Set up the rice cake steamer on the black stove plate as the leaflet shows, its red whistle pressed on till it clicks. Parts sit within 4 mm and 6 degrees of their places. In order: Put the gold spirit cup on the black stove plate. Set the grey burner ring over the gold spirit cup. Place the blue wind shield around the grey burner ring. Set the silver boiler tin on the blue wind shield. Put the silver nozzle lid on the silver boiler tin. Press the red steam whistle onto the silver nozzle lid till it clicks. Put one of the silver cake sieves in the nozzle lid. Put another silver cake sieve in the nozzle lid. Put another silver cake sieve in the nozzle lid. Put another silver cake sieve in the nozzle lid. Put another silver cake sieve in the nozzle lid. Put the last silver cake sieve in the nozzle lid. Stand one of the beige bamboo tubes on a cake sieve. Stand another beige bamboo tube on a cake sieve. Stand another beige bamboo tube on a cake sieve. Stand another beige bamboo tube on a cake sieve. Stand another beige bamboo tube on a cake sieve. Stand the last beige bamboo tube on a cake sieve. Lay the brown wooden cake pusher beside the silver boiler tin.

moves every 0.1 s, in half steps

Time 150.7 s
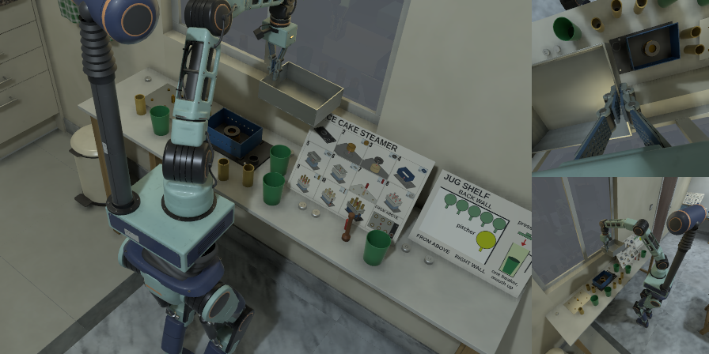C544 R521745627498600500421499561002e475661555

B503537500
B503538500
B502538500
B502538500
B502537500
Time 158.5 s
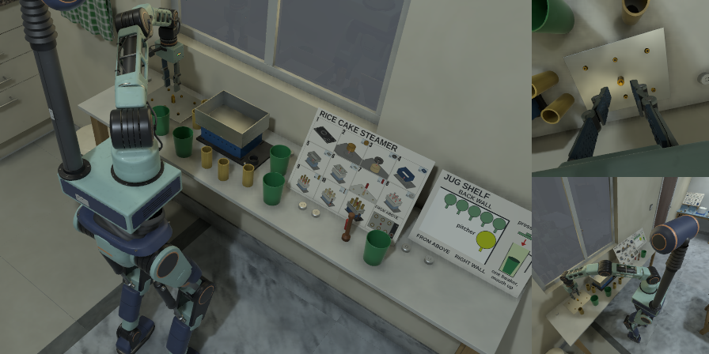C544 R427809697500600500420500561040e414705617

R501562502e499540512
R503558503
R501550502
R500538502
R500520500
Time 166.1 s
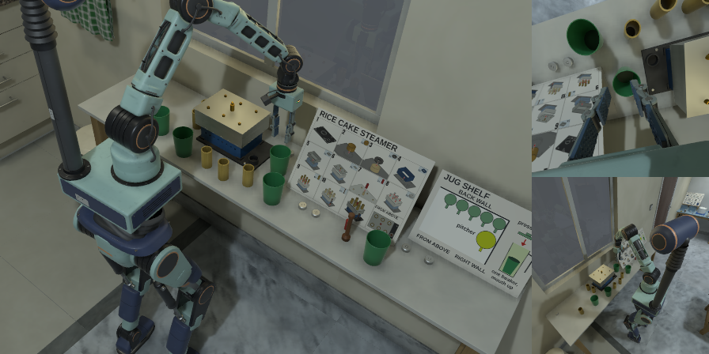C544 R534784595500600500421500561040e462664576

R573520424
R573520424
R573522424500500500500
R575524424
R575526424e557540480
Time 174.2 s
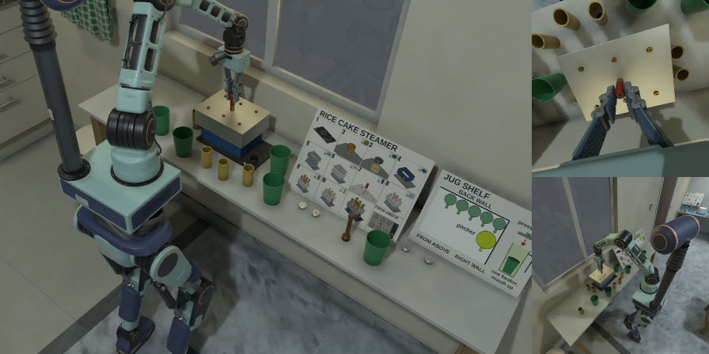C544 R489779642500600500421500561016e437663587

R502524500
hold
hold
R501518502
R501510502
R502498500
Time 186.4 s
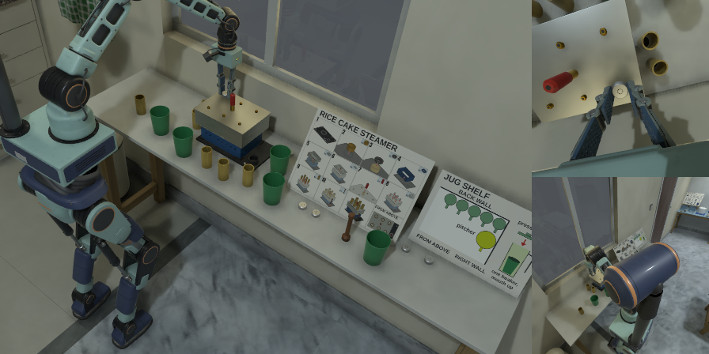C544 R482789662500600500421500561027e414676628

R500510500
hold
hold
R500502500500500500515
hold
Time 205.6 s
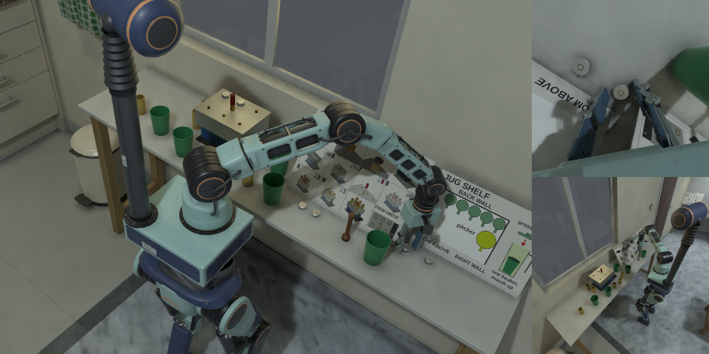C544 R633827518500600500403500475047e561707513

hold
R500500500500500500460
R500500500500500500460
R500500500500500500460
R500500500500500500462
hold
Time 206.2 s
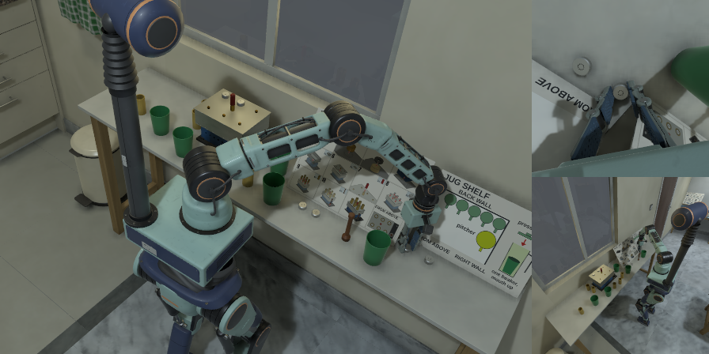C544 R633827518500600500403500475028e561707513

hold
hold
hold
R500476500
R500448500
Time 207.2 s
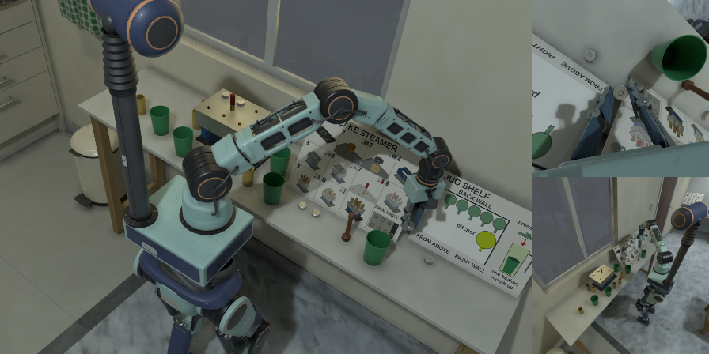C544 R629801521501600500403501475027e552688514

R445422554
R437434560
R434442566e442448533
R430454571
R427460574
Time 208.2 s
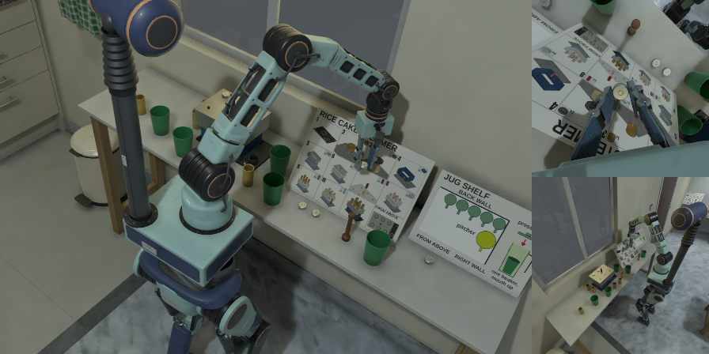C544 R592775558501600500403501475027e521663526

R422484579
R422486577
R423490575
R422492577500500500500
R422494579
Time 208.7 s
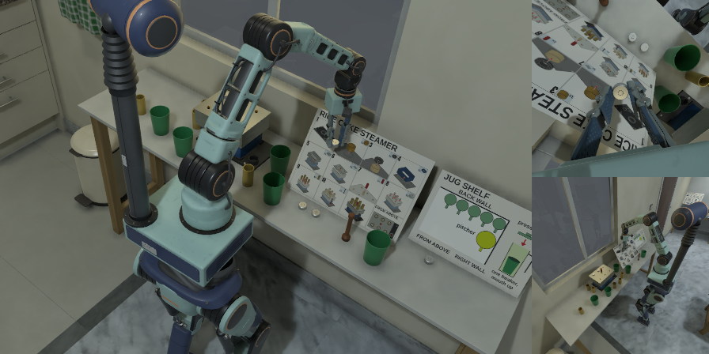C544 R571772580501600500403501475027e510660531

R420496579e463502530
R422498579
R424502578
R422502577
R422504577
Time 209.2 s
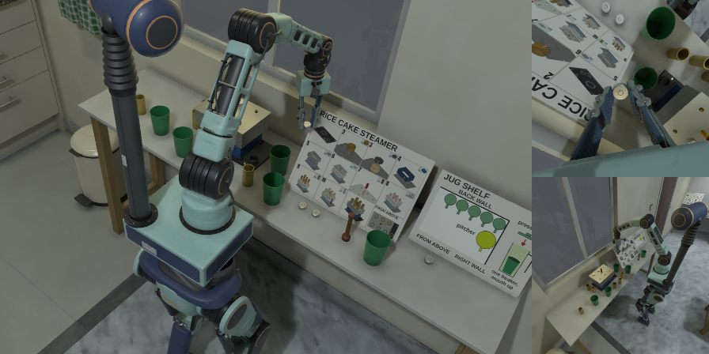C544 R549772601501600499403500475027e501661539

R419504580
R422508577
R424510578
R425514576
R422516577
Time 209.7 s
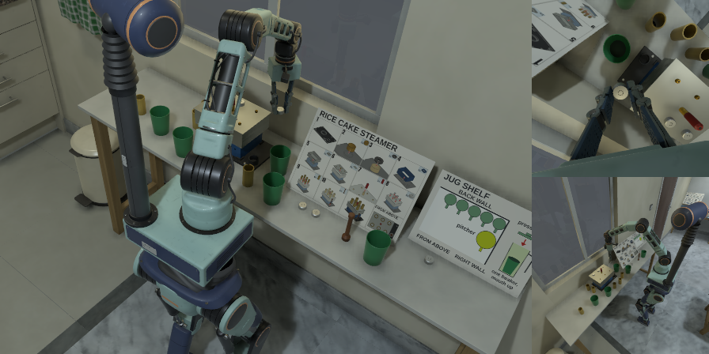C544 R528774622500600499403500475027e494667550

R425520574
R431526569
R444530556
R459532541e477532531
R480520522e485518517
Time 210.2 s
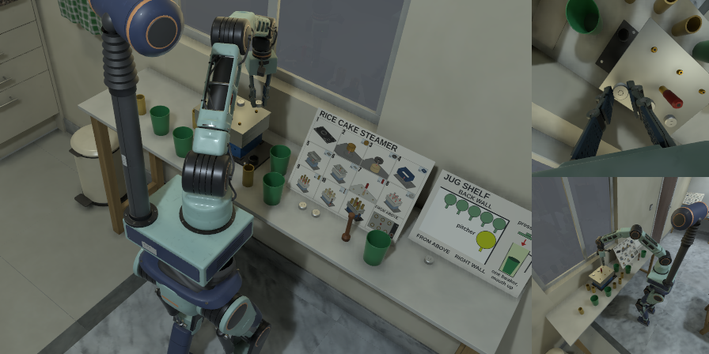C544 R511781639500600499403500475027e488678561

R494506507
hold
hold
R502516499
R502532499
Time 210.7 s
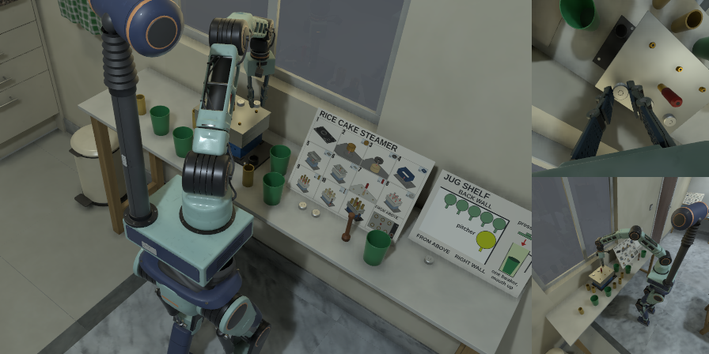C544 R510783640500600500403500475027e488679562

R502532499
R500520500
R500514500
R500514500
hold
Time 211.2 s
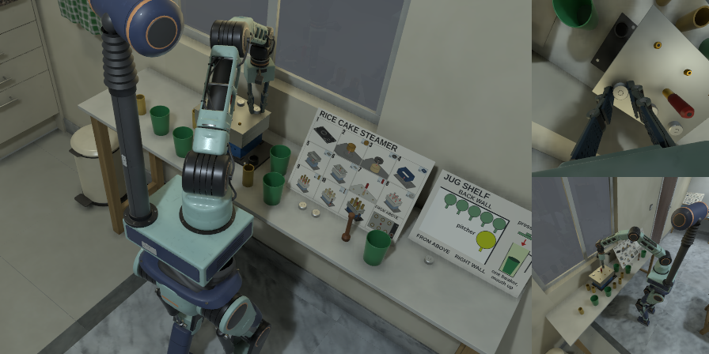C544 R511789640500600500403500475027e488681564

hold
hold
R500500500500500500515
hold
hold
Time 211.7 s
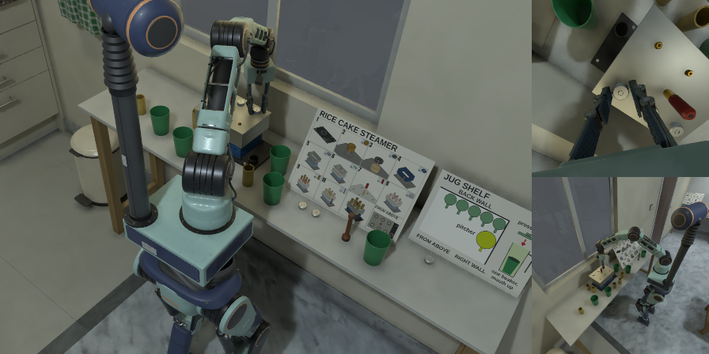C544 R511789639500600500403500475041e488681564

hold
hold
hold
R500490498
R503472495
R514464479500502500504
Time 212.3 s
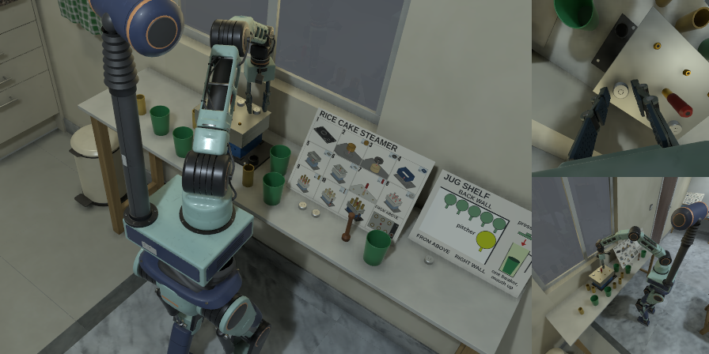C544 R511787639500600500403500475043e488680563

R530470456500504500500
R547480436500506500500
R560486420500508500500
R566492414498508500500
R568494412498508500500
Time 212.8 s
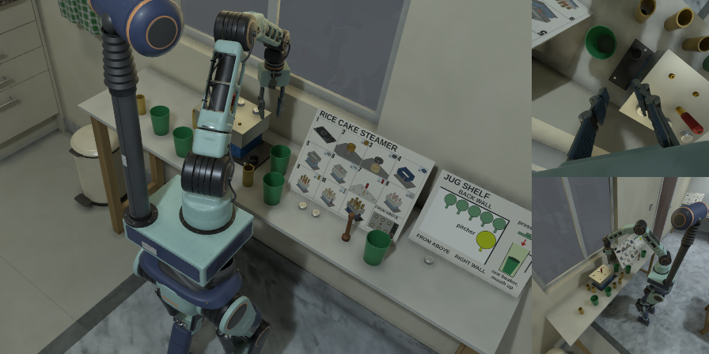C544 R524781621501600500402501481047e492668551

R568498412498508500500
R568500410500508500500
R572502411500508500500
R574502414498508501500
R573504416498508501500
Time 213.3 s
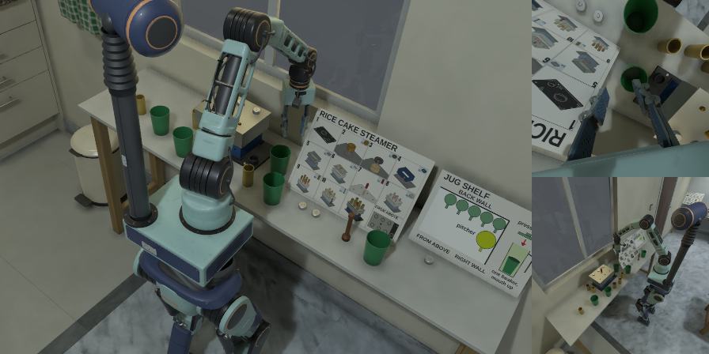C544 R543781597500600500401500488047e500661540

R575506418498508500500e523492475
R577506417498510500500e524494477
R575508418498510500500e530498479
R579508419500508500500e535500478
R581510420500508500500
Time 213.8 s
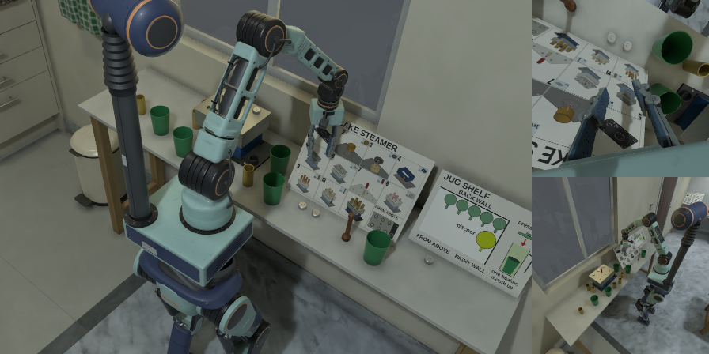C544 R564783575500600500400500496047e508660533

R581512420500508500500
R582512422498508500500
R582512422499510498500
R583514424500510498500
R585516425500508498500
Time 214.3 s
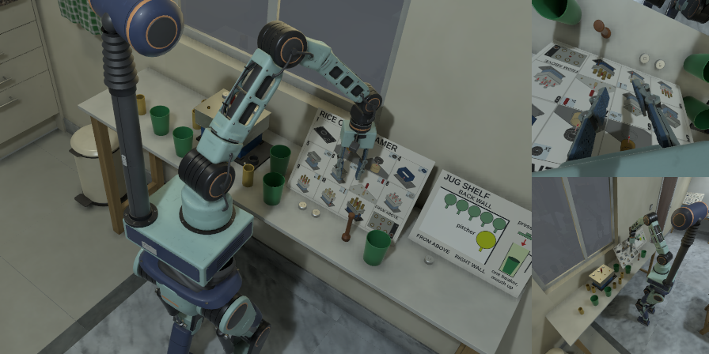C544 R586787554500600500400500504047e521664528

R585516427500508500500
R584516431500508500500
R586518429499510498500
R588522430499510498500
R587524434500508498500
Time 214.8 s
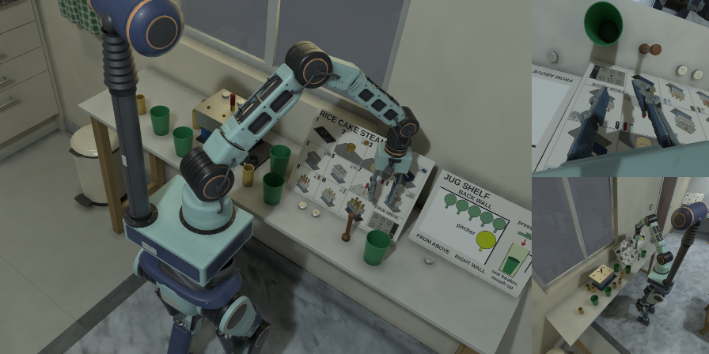C544 R610792534500600500401500513047e537673522

R587526434500508498500e559556480
R587528436500508498500
R588532438500508498500
R590538438500508498500
R585544443499508498500
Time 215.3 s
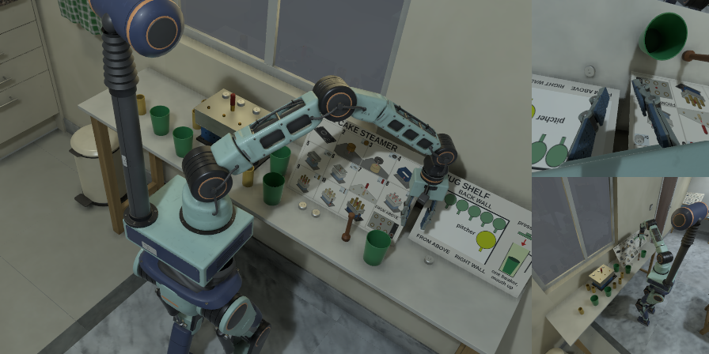C544 R633800517500600500402500520047e554692514

R582554447499508498500
R569560458500506498500
R546562473500504498500
R526548486
R511524497
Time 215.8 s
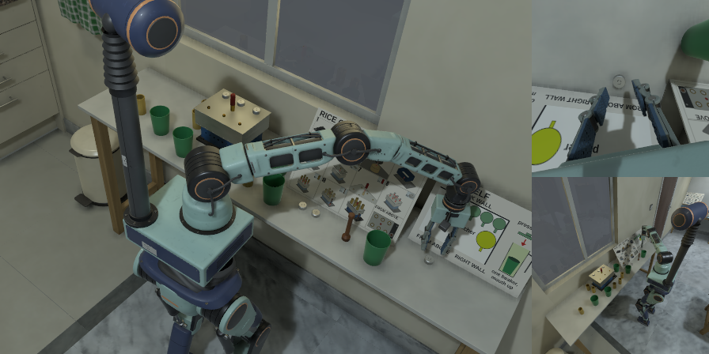C544 R648814507499600500403499524047e565718506

hold
hold
hold
hold
R500528500
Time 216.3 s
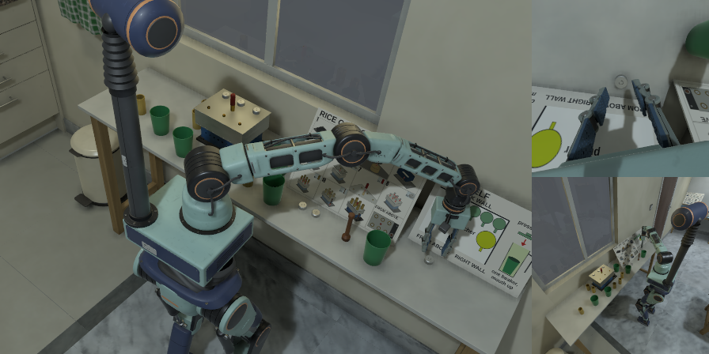C544 R649815507500600500403500524047e565717506

R500554502
R500560502
R500546502
R500524500
R500510500
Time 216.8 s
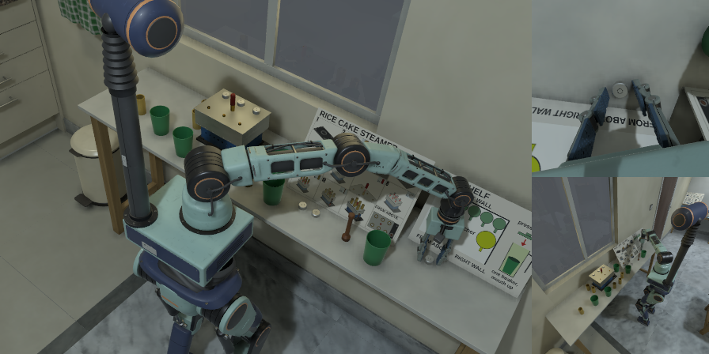C544 R649827507500600500403500524047e566726505

hold
R500500500502500500460
R500498500502500500460
R500500500500500500460
R500500502500500500461
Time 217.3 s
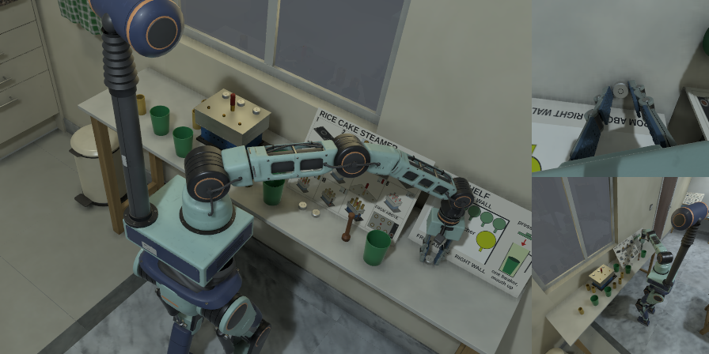C544 R649827507500600500403500525028e566726505

hold
hold
hold
hold
R498474500
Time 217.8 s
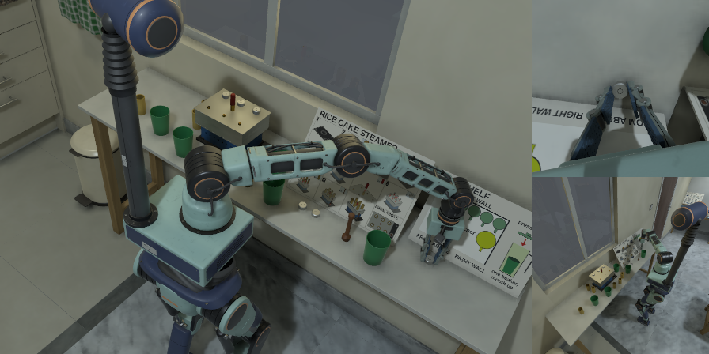C544 R649827507500600500403500525028e566726505

R495446503
R482422514
R464418528
R446418540e458392543
R432428549
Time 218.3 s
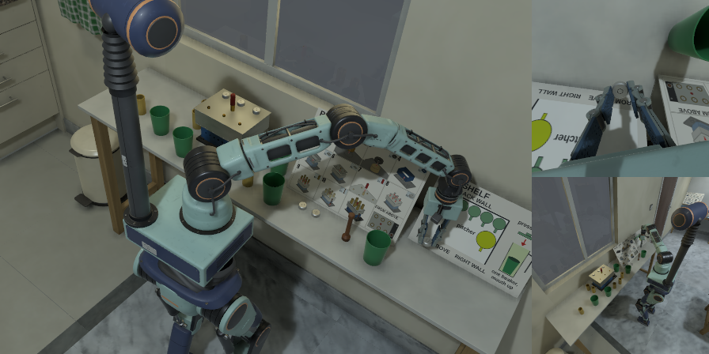C544 R641808512501600501403501524028e560703511

R424440555
R419448560
R418458562
R416462563
R413466564
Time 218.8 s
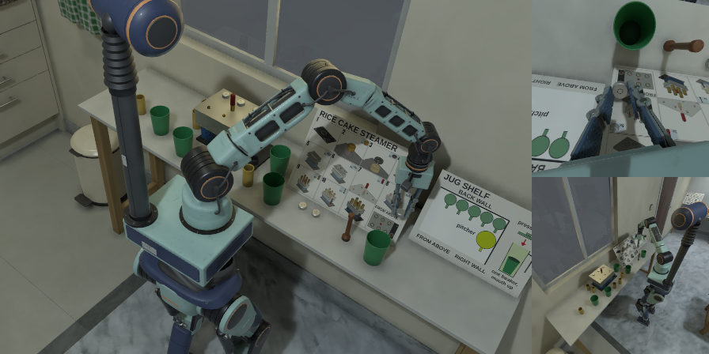C544 R620795529501600501403501524028e544680521

R413470564
R413474566
R413476566
R411478566
R411480564
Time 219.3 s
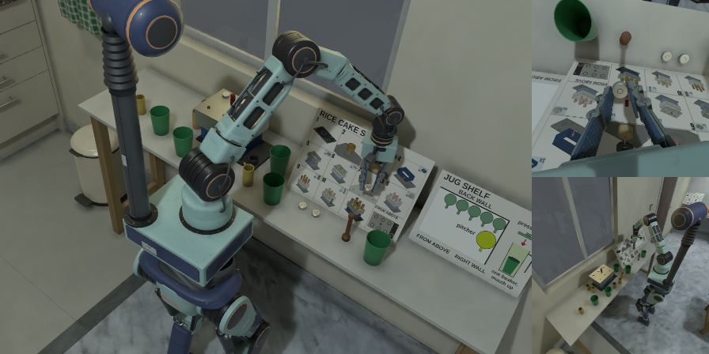C544 R596787546501600500403501525028e526667527

R411482566e436470523
R413484566e439476521
R412486570e443478514
R410486568
R411488566
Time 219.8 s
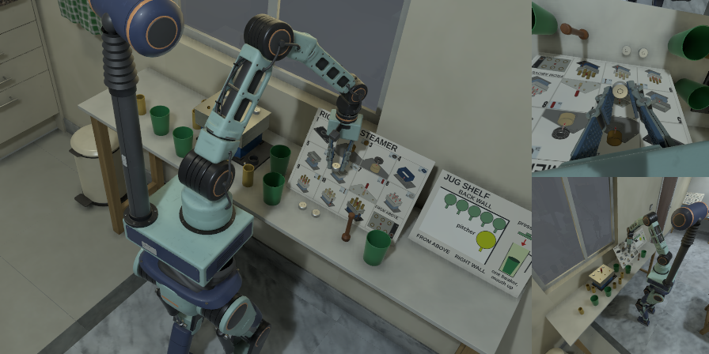C544 R572783565501600500403500525028e510660531

R411490566500500500500
R410490568
R411492566
R411492566
R410494568
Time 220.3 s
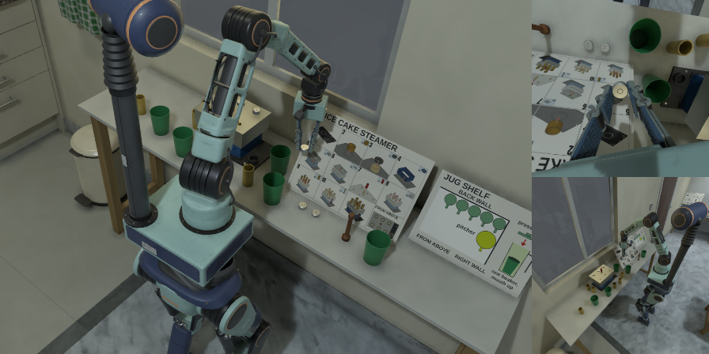C544 R547781583501600500403501525028e497657534

R410494570
R410496568
R413496566
R410498568
R411500566
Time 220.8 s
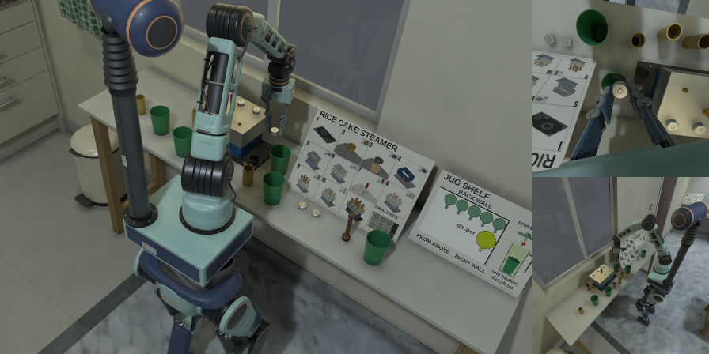C544 R523779601501600500403501525028e488658539

R411500566e459516531
R410502568e459520533
R415504565500500500500e465520532
R428506554
R443508543
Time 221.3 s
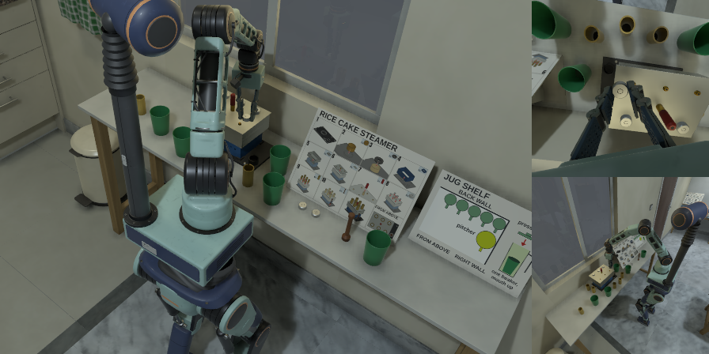C544 R500780618501600499403501525028e478663548

R467506525
hold
hold
hold
R502518499
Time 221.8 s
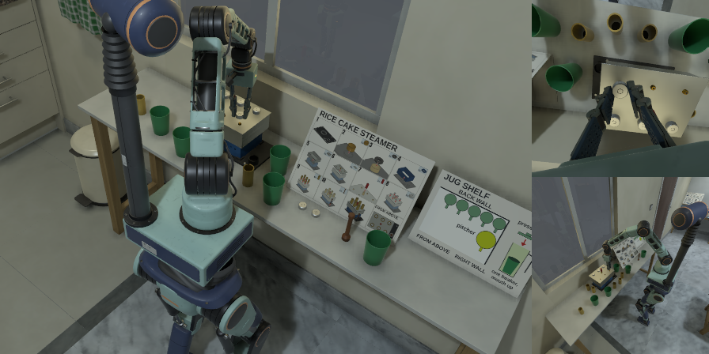C544 R496781621500600500403500525028e476664549

R502536499
R500536498
R500522500
R500516498
R500514500
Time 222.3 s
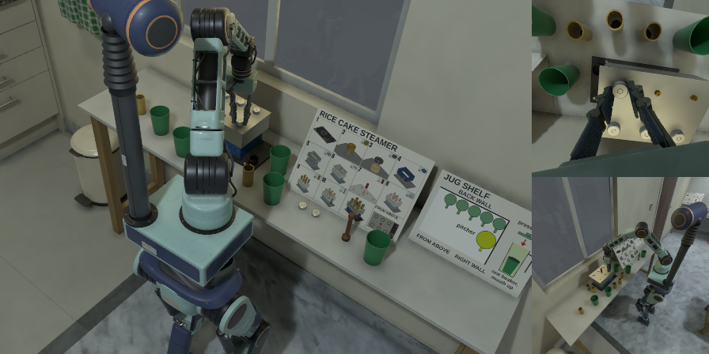C544 R496788621500600500403500525028e477667552

R500510500
hold
hold
R500500500500500500515
hold
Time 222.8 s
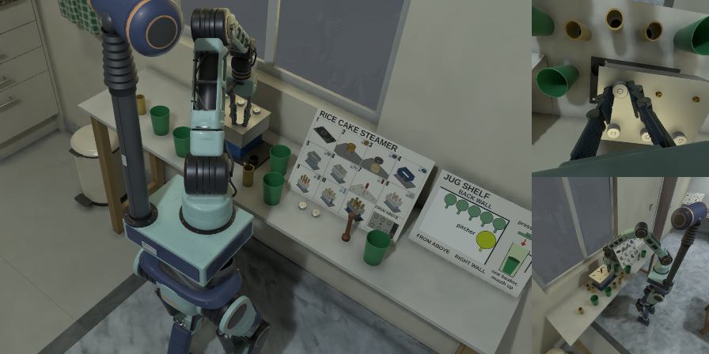C544 R496789621500600500403500525031e477667553

hold
hold
R502490499
R503472497
R514464487500498500504
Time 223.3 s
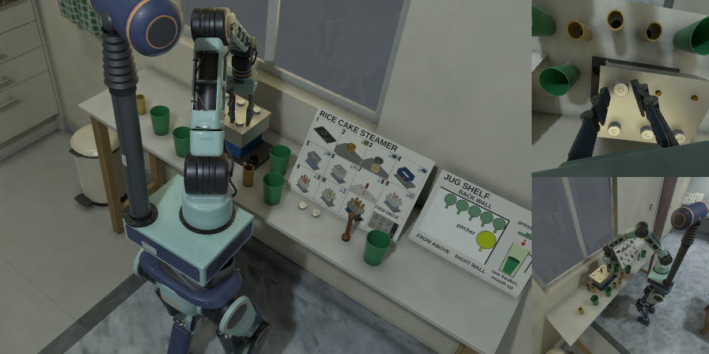C544 R496787621500600500403500525043e477666551

R530468471500494500500
R548482450500492500500
R562494435500490500500
R570504427500488500500
R573510424498488501500
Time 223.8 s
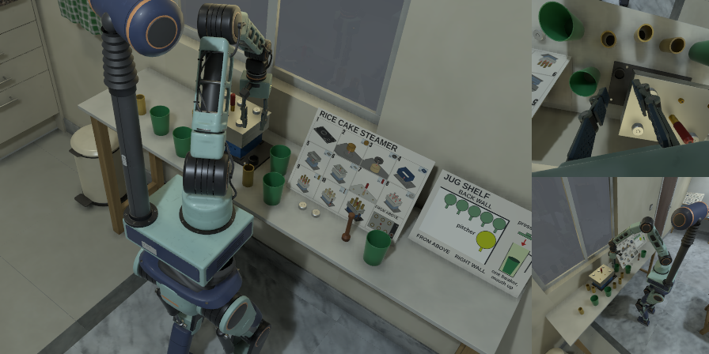C544 R510783607500600501401500517047e483659542

R574514422498486501500
R573518426500486500500
R573522426500488500500
R573524426498488500500
R571526425498488500500
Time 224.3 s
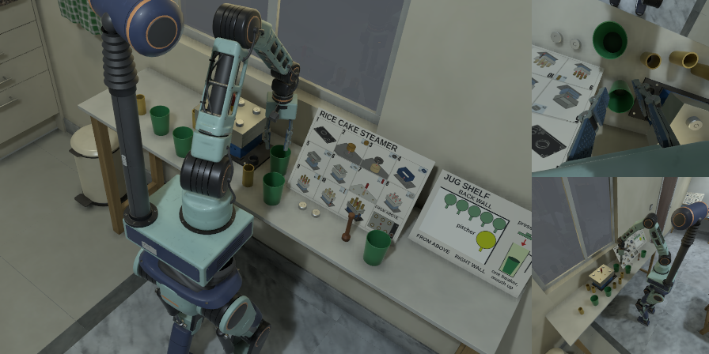C544 R530788587499600501400499505047e494656535

R573530426499488498500e534504490
R570532427500488498500e537508493
R568536429500488500500
R570540429500488500500
R567546431498490500500
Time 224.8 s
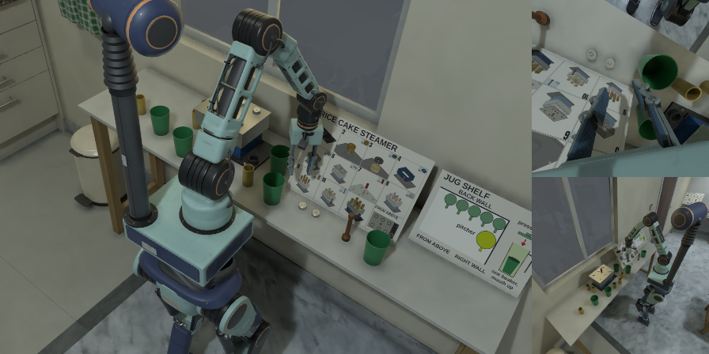C544 R549797567499600501400500493047e506659532

R562552435498490500500
R559558441500490498500
R550562451500492498500
R530560471500494498500
R514546485
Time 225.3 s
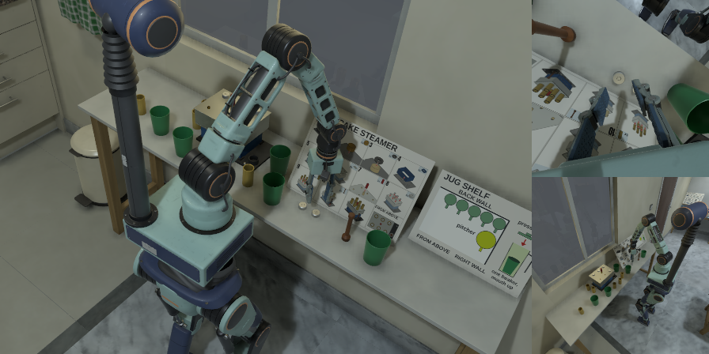C544 R563813553500600500401500485047e523667532

R505522495
hold
hold
R498524500
R496550499
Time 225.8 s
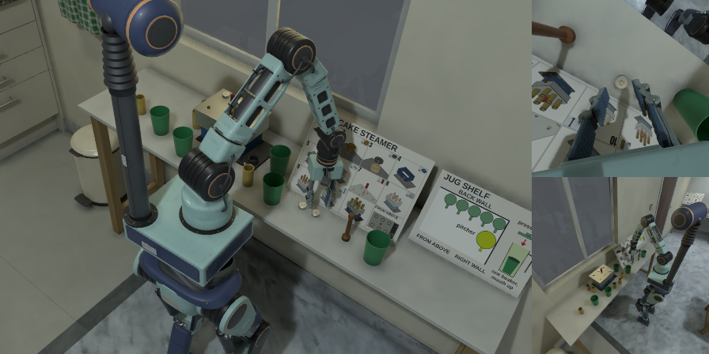C544 R563818552500600500401500485047e526670533

R496554499498500501500
R498542501
R500522502
hold
hold
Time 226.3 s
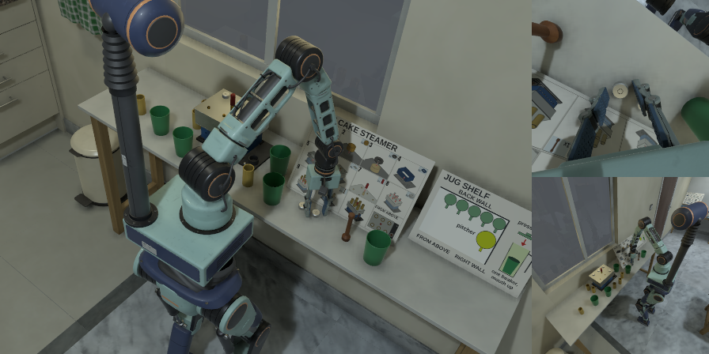C544 R563827552500600499401500485047e531677536

R500498500500500498460
R500500500500500500460
R500500500500500500460
R500500500500500500465
hold
